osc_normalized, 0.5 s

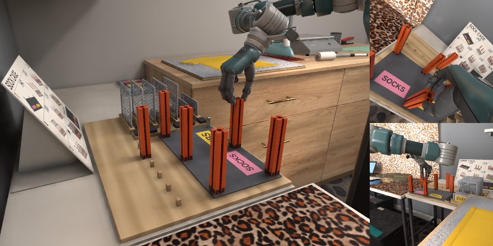R 509 -162 173, 0 0 -100, 99 -10 0, 25, tips 15 25 124, 24 66 126, 7 66 125, -10 42 56, -22 42 51. Base. Camera 1011 380 401, -48 -79 -39, -85 52 -1

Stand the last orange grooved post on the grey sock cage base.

[0.513, -0.215, 0.190, 0.000, 0.000, 0.000, -0.12, -0.001, -0.083, 0.001, 0.001, 0.093, 0.000, 0.001, 0.089, 0.000, 0.001, -0.004, 0.038, -0.003, -0.016, 0.030, 0.000, 0.000, 0.000]
